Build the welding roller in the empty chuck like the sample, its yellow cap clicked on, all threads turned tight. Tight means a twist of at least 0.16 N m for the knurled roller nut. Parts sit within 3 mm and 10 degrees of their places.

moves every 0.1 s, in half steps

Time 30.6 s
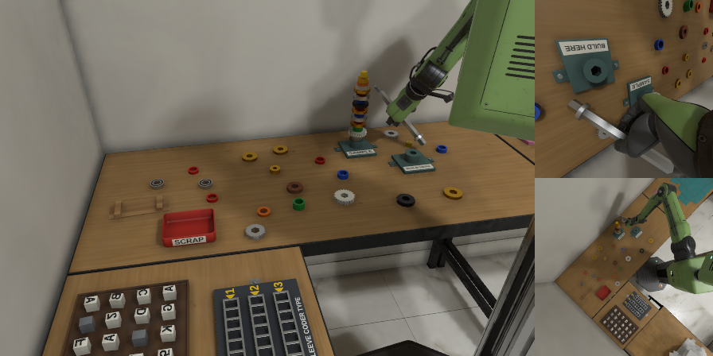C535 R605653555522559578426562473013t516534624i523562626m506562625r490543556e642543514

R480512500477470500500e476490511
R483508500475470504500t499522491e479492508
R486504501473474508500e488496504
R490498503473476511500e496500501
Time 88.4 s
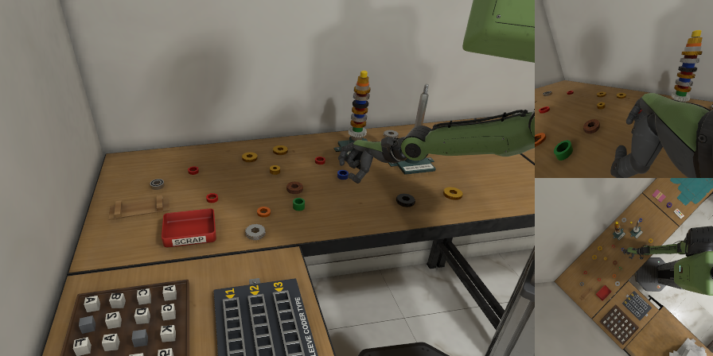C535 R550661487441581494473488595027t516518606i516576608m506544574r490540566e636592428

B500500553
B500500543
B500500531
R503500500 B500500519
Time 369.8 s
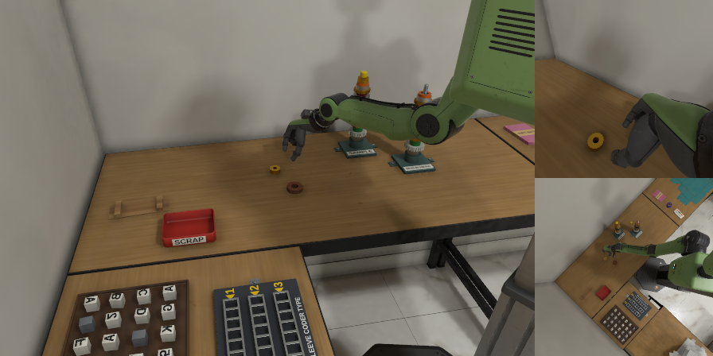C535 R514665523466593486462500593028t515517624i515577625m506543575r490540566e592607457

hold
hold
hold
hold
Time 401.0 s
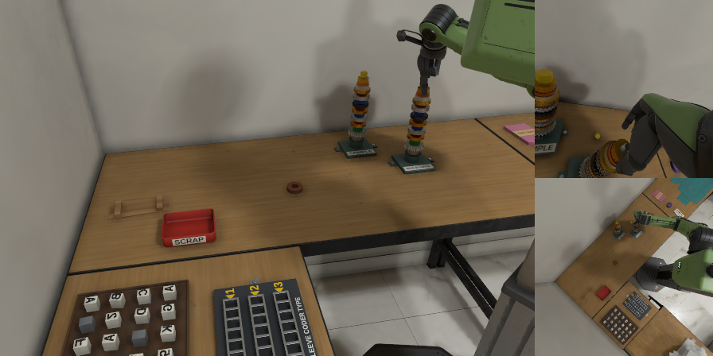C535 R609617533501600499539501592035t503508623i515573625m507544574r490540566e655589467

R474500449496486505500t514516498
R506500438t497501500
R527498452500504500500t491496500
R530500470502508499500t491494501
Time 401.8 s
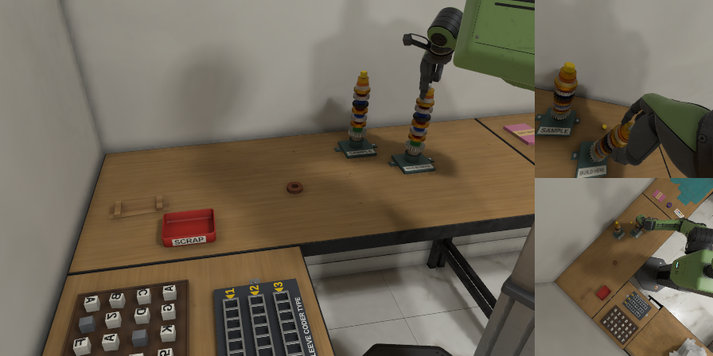C535 R606616521497600499533501594027t515520624i519581626m507544574r490540566e662589460

R561504494502520493500i494487499
R564506522502526489500i491484499
R543502547502524493500i493478498
R502496559502512499500i499496499
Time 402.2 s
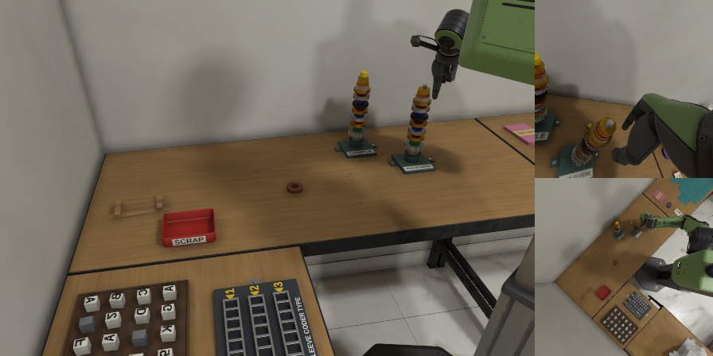C535 R617617525501600502545498589021t515520624i514569625m507544574r490540566e666585463

R472498546498500501500i500503500
R464500532498492501500i500505501
R474498525498492501500
R484496525t511503500
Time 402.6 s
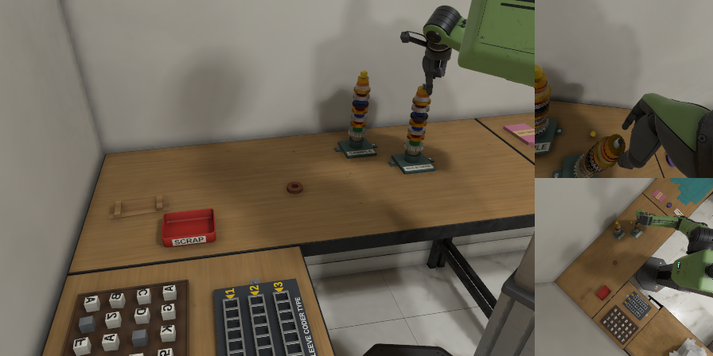C535 R612617531502600500543499590026t504517624i515572625m507544574r490540566e659588467

R486498531t516505501i500501500
R472498523501496504500t519508501
R449496506499486506500t523513501
R453496488498484507500t526518501
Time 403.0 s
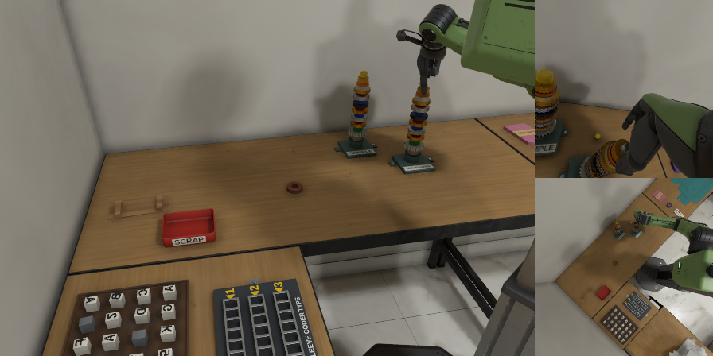C535 R606617533499600499537501593031t513513625i515573626m507544574r490540566e654589468

R482500473t511513499
R505500471t496501500
R510498483t491496501
R505500494
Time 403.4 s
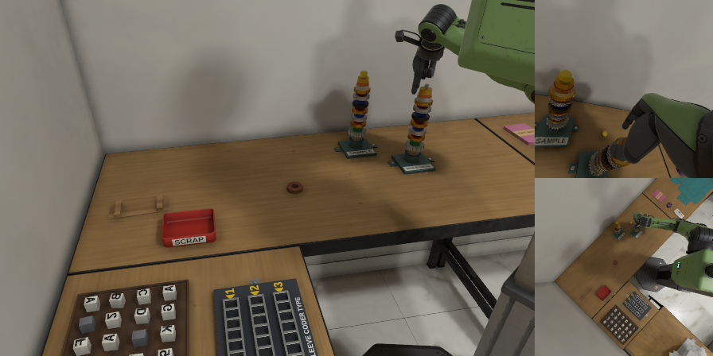C535 R604617529498600498534502594020t521524624i515573626m507544574r490540566e655590465

Rt496497500
hold
R498500501
hold
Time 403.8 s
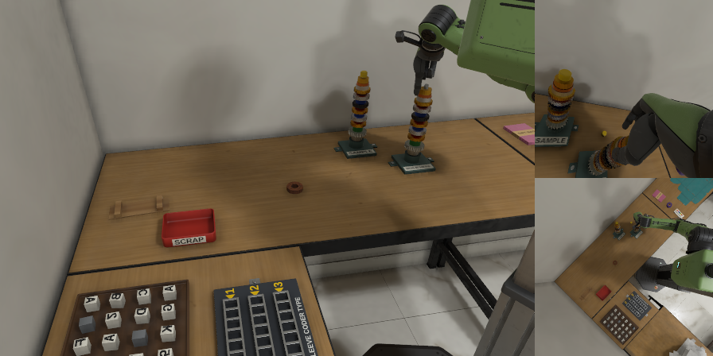C535 R605617529498600498534502594023t515520624i515573626m507544574r490540566e655590465

Rt500496501i501506501m499500506
Rt500486502i502516502m498504523
Rt500475500i505525500m497532545
Rt500474498i507524498m500554543
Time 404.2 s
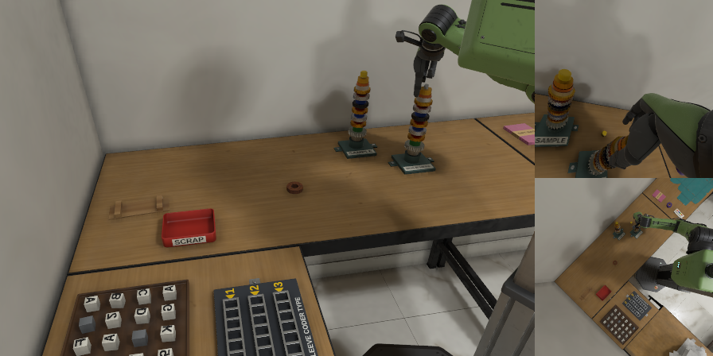C535 R605617529498600498534502594048t515507626i517590627m505549600r490540566e655590465

Rt500481497i505516497m501552525
Ri504508498m502542510
Rm502528501
Rm501509500
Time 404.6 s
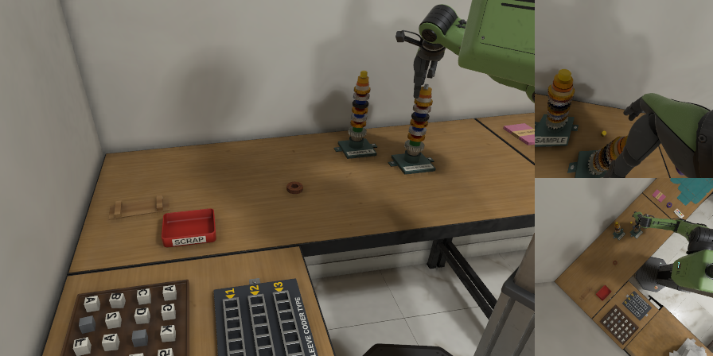C535 R605617529498600498534502594096t515488623i523606624m507605625r490540566e655590465

Rt500501500i500499500m500499500
R508498491499496496500t500509501i500491501m500488500
R524500485500488490500t500516501i500487501m500488500
R526502485501480484500t500515501i500486501m500488500
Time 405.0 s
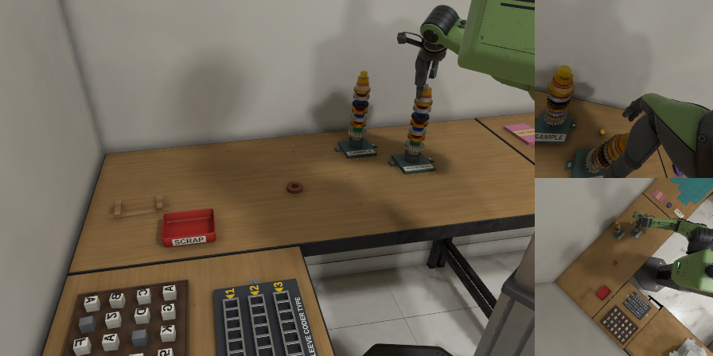C535 R607617528502600498531501595086t515497624i523597625m507598625r490540566e658589464

R517504492498474484500t500513500i500488500m500488500
R503502498496472485500t500513500i500489500m500488500
R497500500496472485500t500513500i500490500m500488500
R494498499498474487500t500505500i500490500m500489500
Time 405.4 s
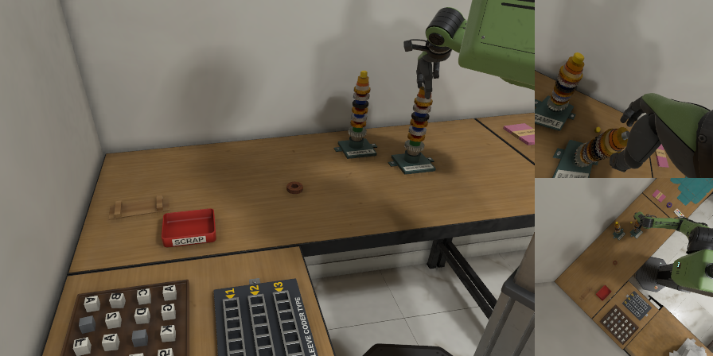C535 R609617527514599498512500599054t515513624i523582626m507583625r490540566e660589463

R497500500500478490500t500503500i500495500m500495500
R499500498500484493500t500502500i500496500m500496500
R499500498501488494500t500499500i500499500m500499500
R497500500500492497500t501508499i500494499m500494499r500500499
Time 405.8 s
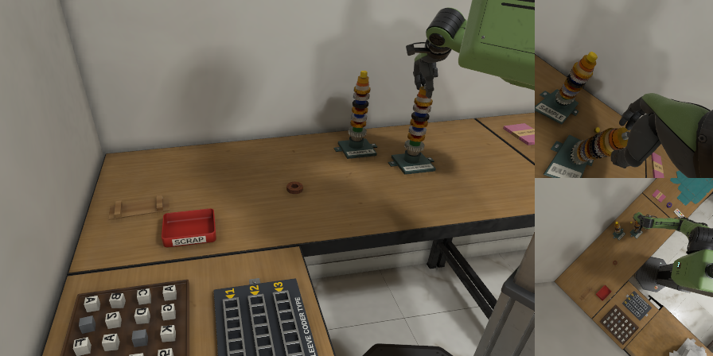C535 R609617527520598500500500600045t515516624i523576626m507577625r490540566e661589463

Rt500502500i500499500m500499500r500500501
Rt501511498i500495499m500495498r500500499
Rt499502500i500496500m500496500r500500501
Rt500509500i500490500m500490500
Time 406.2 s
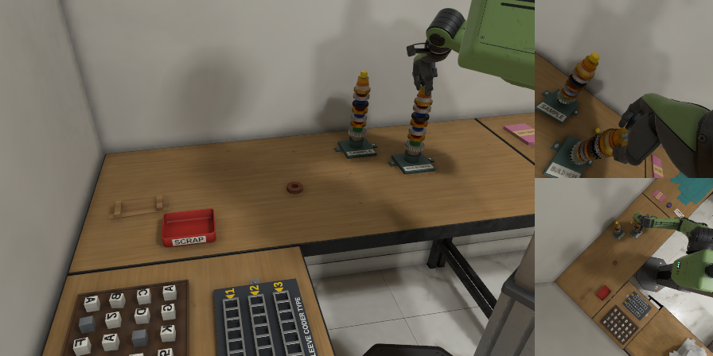C535 R609617527521598501497500600032t516524623i523571625m507571624r490540566e661589463

Rt500505500i500497500m500498500r500500499
Rt500498500i500498500m500501500r500500499
Rt501510498i499496499m499495499
Rt502523493i499488497m499487496r500500497
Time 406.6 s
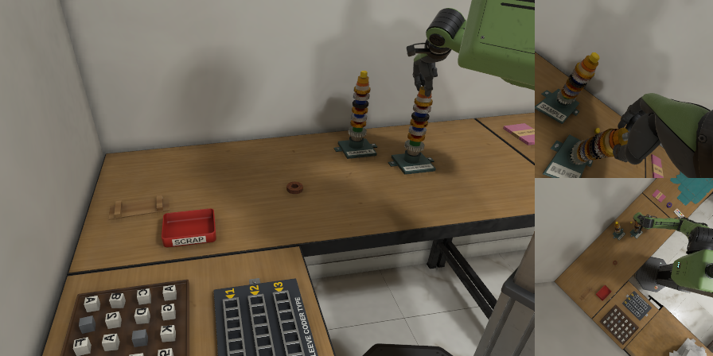C535 R609617527521598501497500600027t515526624i523567625m506568625r490540565e661589463

R500500500500502500500t502525493i499488497
R500500500501510504500t502523493r500500497
R503500500500516507500t502524492i498488496m500487495r500500497
R503500500500522510500
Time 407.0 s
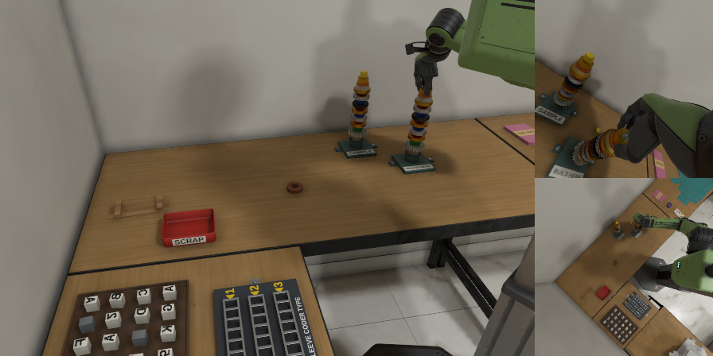C535 R609617527518598500503500600024t515527624i524565625m506568625r490540562e661589463

R503500500501524512500r500500497
R503498500501524512500t504527490i498487496m499485494r500501497
R503498500501524512500t506531488i498486496m499483494
R503500500502524513500t507534486i497485495m499482493r500501498
